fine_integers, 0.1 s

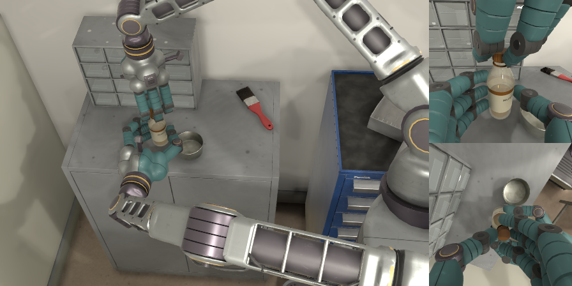R 773 -450 201, -1 0 -100, -48 88 0, 24, tips 0 -20 231, 37 8 229, 0 32 236, -37 8 229. L 771 -438 100, -4 -98 -19, -100 4 1, 51, tips 0 41 232, 37 -36 233, 0 -38 234, -37 -38 234. Camera 414 536 1317, 11 -61 -79, -99 -11 -5
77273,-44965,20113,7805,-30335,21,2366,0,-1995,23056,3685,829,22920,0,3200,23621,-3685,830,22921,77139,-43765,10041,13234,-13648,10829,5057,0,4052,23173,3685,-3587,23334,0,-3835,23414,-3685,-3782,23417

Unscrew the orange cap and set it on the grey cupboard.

77423,-44982,19986,13821,-28108,26,898,0,-68,22245,3685,838,22915,0,95,22517,-3685,836,22915,77203,-43774,10079,13268,-13653,10792,3593,0,2660,22747,3685,-2970,23222,0,-3020,23222,-3685,-3103,23257
